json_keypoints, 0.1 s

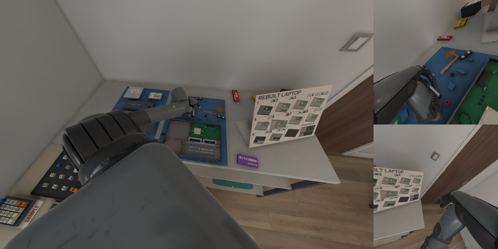R 582 -242 430, 0 0 -100, 100 0 0, 96, tips 17 -13 122, 29 106 123, 6 107 125, -18 107 121. L 479 406 54, -3 -13 -99, -95 -31 6, 14, tips 17 -25 107, 26 -68 109, 6 -44 75, -13 -40 67. Base. Head 48 55. Camera 99 53 662, 39 43 -82, 74 -68 0
{"right": {"points": [581.5, -241.6, 549.7, 523.5, -241.5, 429.7, 639.5, -241.5, 429.8], "thumb": [16.8, -12.7, 121.9], "index": [29.1, 106.0, 123.5], "middle": [5.6, 107.0, 124.6], "ring": [-18.0, 106.8, 121.1]}, "left": {"points": [482.1, 421.5, 173.2, 462.9, 401.1, 55.2, 495.2, 411.8, 53.0], "thumb": [17.3, -25.2, 107.4], "index": [25.9, -67.8, 109.1], "middle": [5.6, -43.7, 74.7], "ring": [-13.1, -40.3, 66.9]}, "base": [0.0, 0.0, 0.000], "head": [0.829, 0.954]}

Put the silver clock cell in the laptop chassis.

{"right": {"points": [581.6, -241.7, 549.6, 523.6, -241.7, 429.7, 639.6, -241.6, 429.6]}, "left": {"points": [514.6, 469.9, 172.6, 493.3, 450.4, 54.9, 527.3, 453.9, 53.1], "thumb": [17.4, -24.9, 107.4], "index": [25.6, -67.9, 109.1], "middle": [5.6, -43.7, 74.8], "ring": [-13.1, -40.3, 67.0]}, "head": [0.828, 0.954]}
